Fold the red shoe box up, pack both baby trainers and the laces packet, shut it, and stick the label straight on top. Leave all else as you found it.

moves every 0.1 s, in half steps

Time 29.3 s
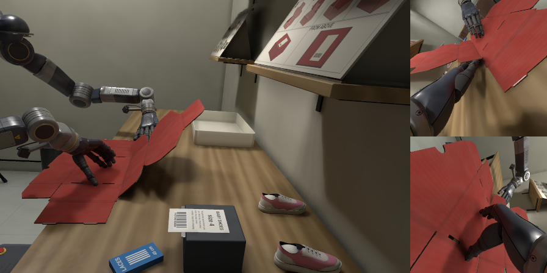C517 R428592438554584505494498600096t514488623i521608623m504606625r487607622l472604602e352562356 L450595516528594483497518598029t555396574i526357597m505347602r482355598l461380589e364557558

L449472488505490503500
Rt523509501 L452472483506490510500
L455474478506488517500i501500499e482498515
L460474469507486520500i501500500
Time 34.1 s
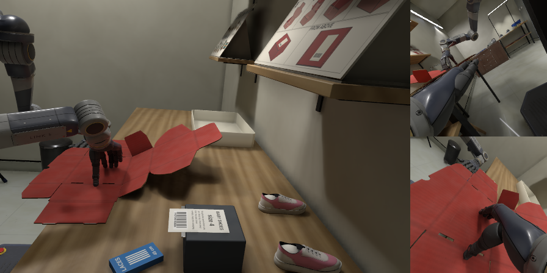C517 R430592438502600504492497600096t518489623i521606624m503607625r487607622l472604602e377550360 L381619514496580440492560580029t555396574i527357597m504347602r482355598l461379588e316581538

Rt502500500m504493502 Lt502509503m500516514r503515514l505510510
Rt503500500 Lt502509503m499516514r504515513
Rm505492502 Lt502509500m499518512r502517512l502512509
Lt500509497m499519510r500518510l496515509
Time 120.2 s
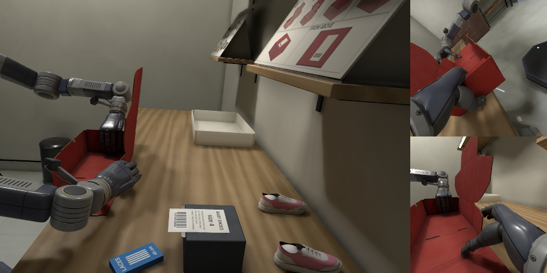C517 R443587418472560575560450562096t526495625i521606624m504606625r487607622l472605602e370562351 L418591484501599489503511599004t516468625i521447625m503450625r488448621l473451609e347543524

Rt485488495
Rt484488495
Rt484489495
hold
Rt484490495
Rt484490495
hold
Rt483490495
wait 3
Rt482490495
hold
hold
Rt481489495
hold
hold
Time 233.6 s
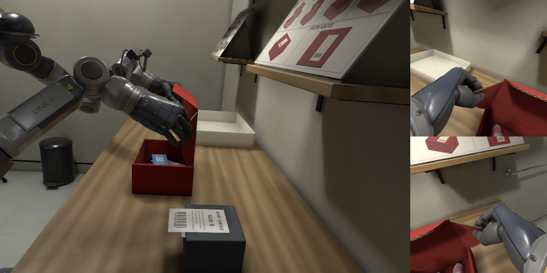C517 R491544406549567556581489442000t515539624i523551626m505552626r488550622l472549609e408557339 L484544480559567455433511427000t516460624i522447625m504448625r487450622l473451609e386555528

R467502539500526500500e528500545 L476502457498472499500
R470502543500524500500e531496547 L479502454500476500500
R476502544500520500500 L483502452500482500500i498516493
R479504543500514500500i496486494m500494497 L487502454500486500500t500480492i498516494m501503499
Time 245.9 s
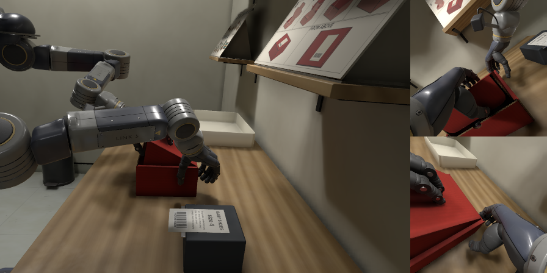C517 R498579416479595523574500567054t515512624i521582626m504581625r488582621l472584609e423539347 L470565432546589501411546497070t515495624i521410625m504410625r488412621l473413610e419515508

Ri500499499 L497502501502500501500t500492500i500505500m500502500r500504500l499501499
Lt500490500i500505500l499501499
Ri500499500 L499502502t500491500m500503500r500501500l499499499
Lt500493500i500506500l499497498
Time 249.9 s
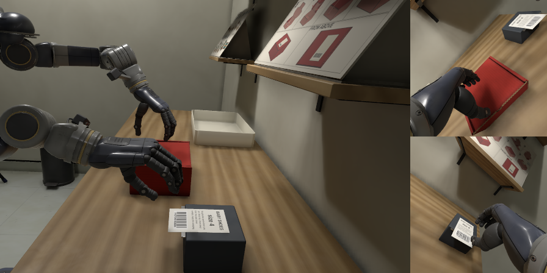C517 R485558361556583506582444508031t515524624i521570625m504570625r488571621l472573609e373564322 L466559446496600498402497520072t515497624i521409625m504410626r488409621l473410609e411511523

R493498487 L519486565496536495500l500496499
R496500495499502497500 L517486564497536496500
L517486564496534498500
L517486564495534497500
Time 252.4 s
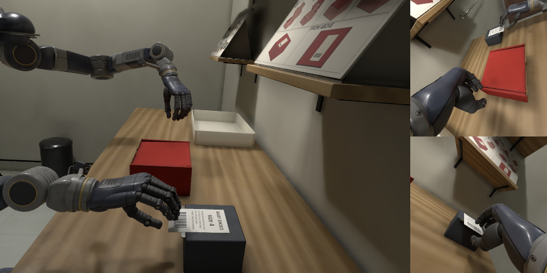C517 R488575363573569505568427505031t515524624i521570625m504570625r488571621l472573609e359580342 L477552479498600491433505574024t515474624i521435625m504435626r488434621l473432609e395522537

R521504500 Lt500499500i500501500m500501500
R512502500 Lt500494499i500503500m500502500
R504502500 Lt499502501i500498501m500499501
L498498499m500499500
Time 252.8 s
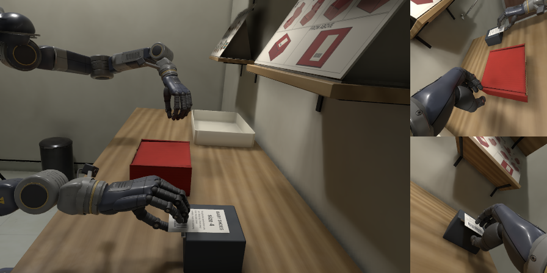C517 R491576363573569505568427505031t515524624i521570625m504570625r488571621l472573609e362579342 L477552479498600491433505574016t515468624i521438625m504437625r488434621l473432609e395522538

hold
Li500499500
Rt500502500i500498500m500497500r500498500l500497500 Lt500501500
Rt500504500i500496500m500495500r500495500l500495500
Ri500496500m500495500l500495500
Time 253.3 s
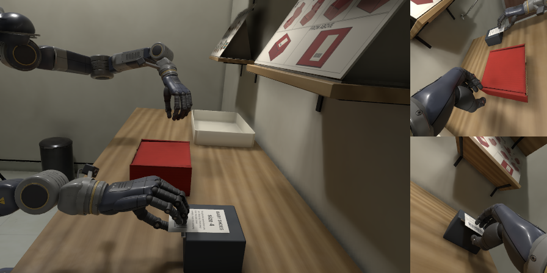C517 R491576363573568505568427505027t515526624i521568625m504567625r488569621l472570609e362580342 L477552479498600491433505574020t515471625i521436626m504435625r488434621l473432609e395522537

Rt500504500i500495500m500495500r500495500l500495500
R498498499t500503500i500495500m500495500r500495500l500495500
Rt500503500i500495500m500495500r500495500l500495500
Rt500503500i500495500m500495500r500495500l500495500
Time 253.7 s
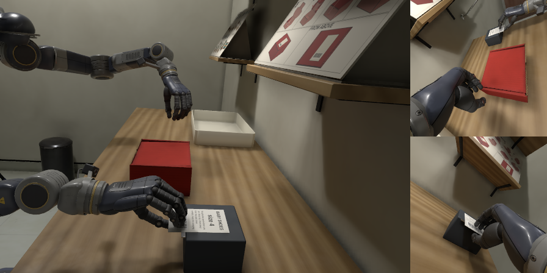C517 R491576363573568505568427505016t515530624i521561625m504560625r488561621l472563609e362579342 L477552479498600491433505574021t515471625i521436626m504435625r488434621l473432609e395522537

Rt500504500i500495500m500495500r500495500l500495500
Rt500504500i500495500m500495500r500495500l501495500
Rt500504500i500495500m500500499r500495500l501495500
Rt500502500i500495500m500500499r500495500l500495500
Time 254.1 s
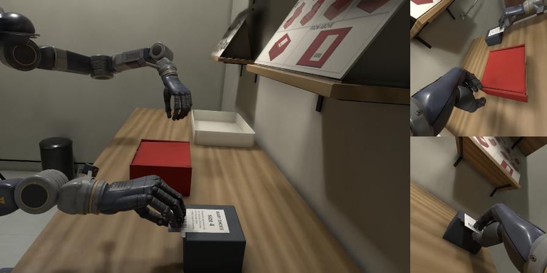C517 R491575363573568505568427505009t515533624i521556626m504558626r487556622l473557609e362579342 L477552479498600491433505574021t515471625i521436626m504435625r488434621l473432609e395522537

Rt500501500i500498500m500498499r500494500l500495500
Rt501505499i500497499m500497500
Rt501510497i500495498m500496499r500499499
Rt501512496i500494497r500497499
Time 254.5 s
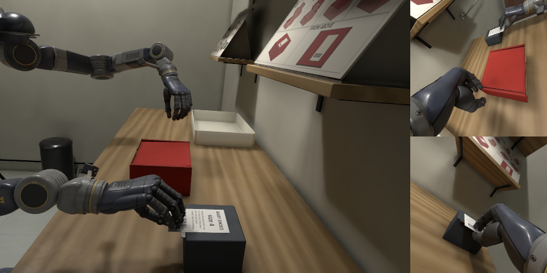C517 R491575363573568505568427505006t515535624i521555626m504556625r487552622l472552609e362579342 L477552479498600491433505574021t515471625i521436626m504435625r488434621l473432609e395522537

Rm500496498
Rt501510497i500493497m500494498r501498499l500499500
Rr501496499
R498506499502500501500i499494498
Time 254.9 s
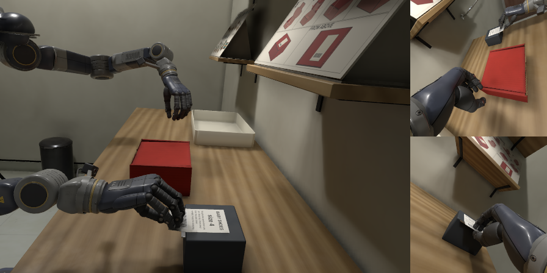C517 R491575363573568505568426506002t515537623i521554625m504556625r487552622l472551609e362579342 L477552479498600491433505574021t515471625i521436626m504435625r488434621l473432609e395522537

Rt501508498
Rr501496498
hold
R501502498
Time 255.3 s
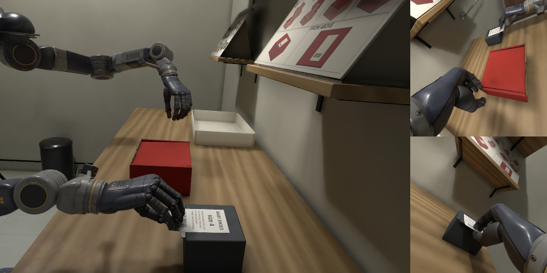C517 R491575363574567505567426505003t515537624i521554625m504556626r488552622l472551609e362580342 L477552479498600491433505574021t515471625i521436626m504435625r488434621l473432609e395522537

R503496499
R504486500
R507476499
R509468500i500496499r500498499
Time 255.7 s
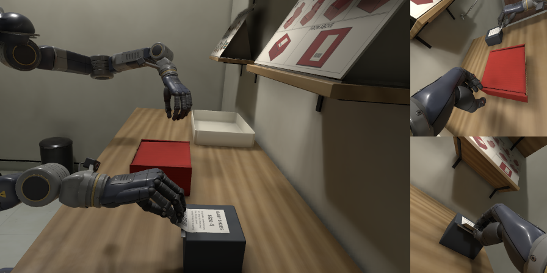C517 R492571363573568506568427505000t515539623i520551624m504552624r488550621l472551609e364579341 L477552479498600491433505574021t515471625i521436626m504435625r488434621l473432609e395522537

R509462500t501507498l500499500
R509456500i500496499m500498499r499500500
R509452500
R506448501i500495498m500497499l500499500e531480473
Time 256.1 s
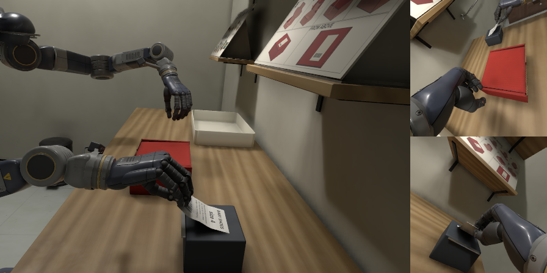C517 R495563364573568506568427505000t515540623i521552625m504552624r487549621l472550609e370576337 L477552479498600491433505574021t515471625i521436626m504435625r488434621l473432609e395522537

R506448501
R507448504r501500500
R506452510
R495460529t501507498
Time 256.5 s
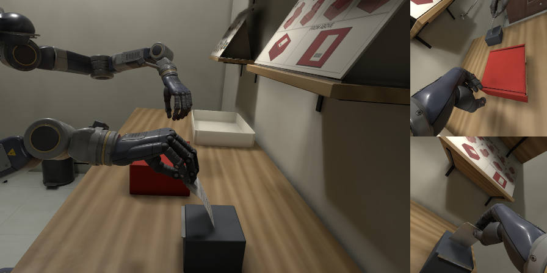C517 R496551365573568506568427505000t515540623i521551625m504552624r488550621l472550609e377572333 L477552479498600491433505574021t515471625i521436626m504435625r488434621l473432609e395522537

R484468550499500497500
R473478574
R465484588499500497500e513520546
R461488595e513518546
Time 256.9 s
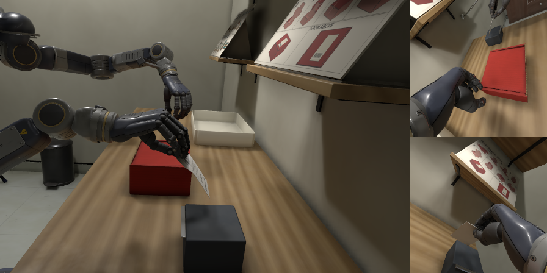C517 R490546383574567505567426505000t515540623i521552625m504552625r488549621l472550609e381575340 L477552479498600491433505574021t515471625i521436626m504435625r488434621l473432609e395522537

R461490595501500498500e517516548
R463490596502500496500e521512546
R463490596e526506540
R461488595499498497500e534500537
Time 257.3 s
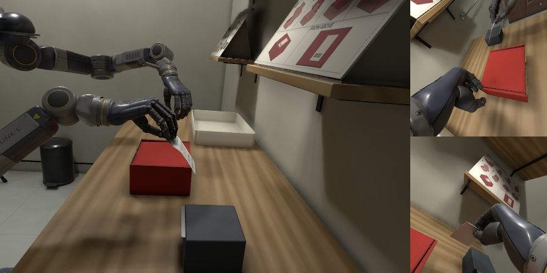C517 R482544404575566506566425505000t515540623i521552625m504552625r488549621l472550609e385578350 L477552479498600491433505574021t515471625i521436626m504435625r488434621l473432609e395522537

R461488595e539496537
R463490592501500498500e543490538
R467490585501500498500e545486539
R475492566e537488532
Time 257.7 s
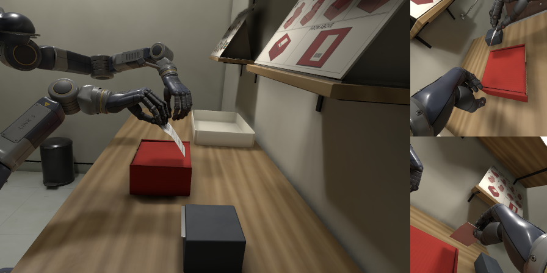C517 R475542424576565506565424505000t515540623i521552625m504552625r488549621l472550609e394576359 L477552479498600491433505574021t515471625i521436626m504435625r488434621l473432609e395522537

R482494545499500497500e526492523
R488496521
R494498506500498500500
hold
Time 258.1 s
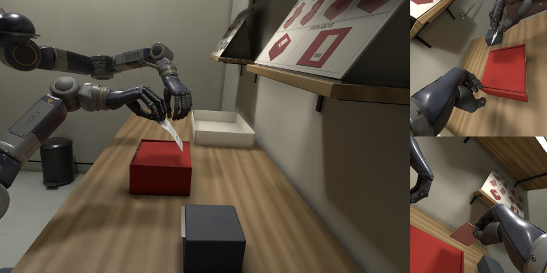C517 R473542428576564506564423506000t515540623i521552625m504552625r488549621l472550609e397575362 L477552479498600491433505574021t515471625i521436626m504435625r488434621l473432609e395522537

hold
hold
hold
Rt500506498i499494498m500496498
R499500497
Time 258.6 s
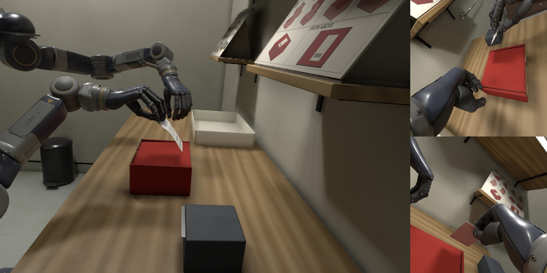C517 R473542428576564506564424506000t515540623i521551625m504552624r488549621l472550609e397575362 L477552479498600491433505574021t515471625i521436626m504435625r488434621l473432609e395522537

hold
hold
hold
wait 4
R497502505 L500504484502502501500
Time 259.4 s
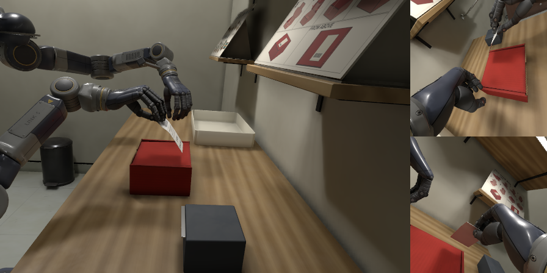C517 R474542428576564506564424506000t515540623i521551625m504551624r488549621l472550609e397575362 L477552479498600491433505574021t515471625i521436626m504435625r488434621l473432609e395522537

R494504515 L503512465504502502500e519494486
R493510528500498500500 L508520445505502503500e532494474
R492514539500496500500 L509524434505504503500e539498467
R490516543500496500500 L507520442504504502500e533500470
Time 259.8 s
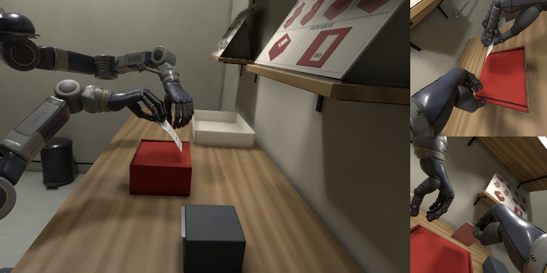C517 R472544436576564508564424507000t515540623i521551625m504551624r488549621l472550609e398574365 L479557467495600495435501576021t515471625i521436626m504435625r488434621l473432609e401521533

R490514543501496498500 L504514459504502502500e521498479
R491510534 L500506479
R493506521500498500500 L499500493500500500500
R497506510
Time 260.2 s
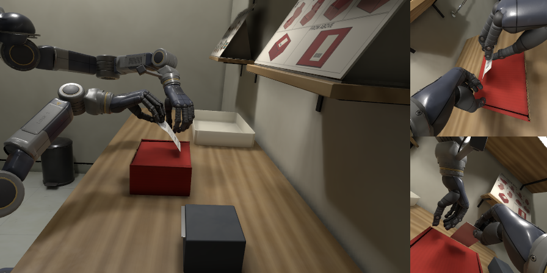C517 R471547442576564509564423508000t515540623i521551625m504551624r488549621l472550609e400574368 L479559463495600496436500577021t515471625i521436626m504435625r488434621l473432609e404520530

R499510502
R498516499
R496520498
R492526498
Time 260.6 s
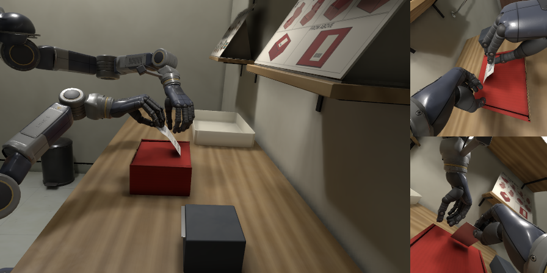C517 R471551442576564509564423508000t515540623i521551625m504551624r488549621l472550609e398575368 L479559463495600496436500577021t515471625i521436626m504435625r488434621l473432609e404521530

R490526497
R490526497
R488526498
R485528498
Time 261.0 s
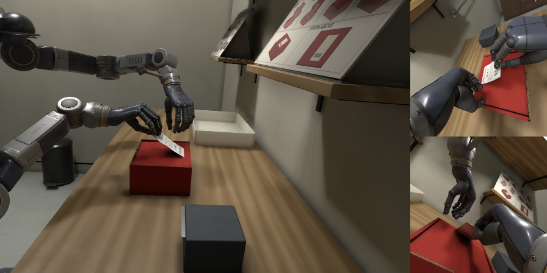C517 R469557442576564509564423508000t515540623i521551625m504551624r488549621l472550609e393578367 L479559463495600496436500577021t515471625i521436626m504435625r488434621l473432609e404521530

R486526497
R488524498e482508492
R488526498e483506493 L497500496
R489526496 L498504487
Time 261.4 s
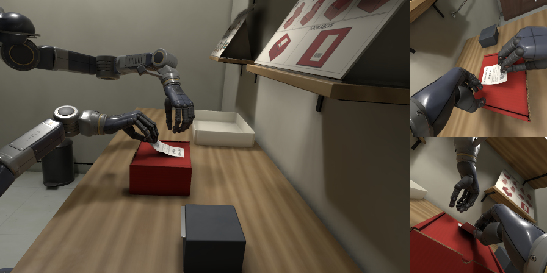C517 R466563442576564509564423508000t515540623i521551625m504551624r488549621l472550609e387580365 L479559463495600496436500576021t515471625i521436626m504435625r488434621l473432609e404521530

R489522496 L500510475
R489516499 L502516455
R492510498 L502524442
L503528440
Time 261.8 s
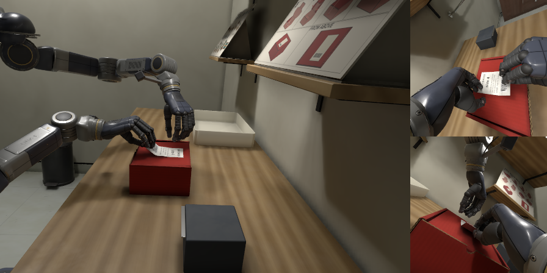C517 R465566442576564509564423508000t515540623i521551625m504551624r488549621l472550609e383582365 L480563455494600496436500577021t515471625i521436626m504435625r488434621l473432609e407522525

L502526446e520508472
L501524462e512504482
L498522478
Rt499507498l500499500 L499518490
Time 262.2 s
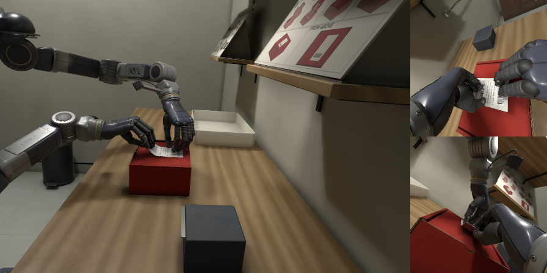C517 R465567442576564509564423508000t515540623i521551625m504551624r488549621l472550609e383582365 L481569446495600496436500577021t515471625i521436626m504436625r488434621l473432609e411524521

L497514496
L498510499
L497512501
Lm500498501
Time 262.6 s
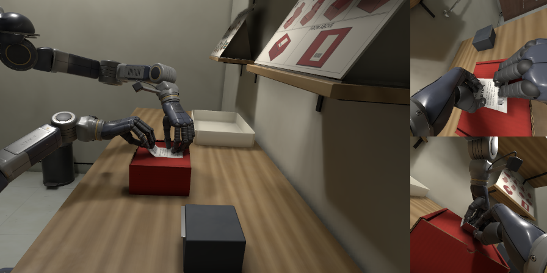C517 R465567442576564509564423508000t514539624i521551625m504551624r488549621l472549609e383582365 L481569446495600495436500577021t515472625i521436626m504437624r488434621l473432609e411525521

L497512501
Rt500509497m501497499 Lt501498500
Li500499500m500497502
R498500499
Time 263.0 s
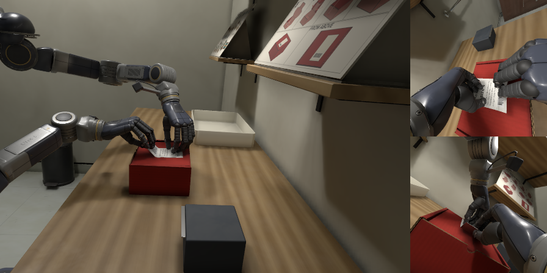C517 R465567442576564509564423508000t514539624i521551625m505551624r488550621l472549609e383582365 L481569446495600495436501577021t515472625i521436625m504437624r488434621l473432609e411525521

Lm499496503
Lt501498499
hold
Rt500508497m500498499 Lt500498499m500495503
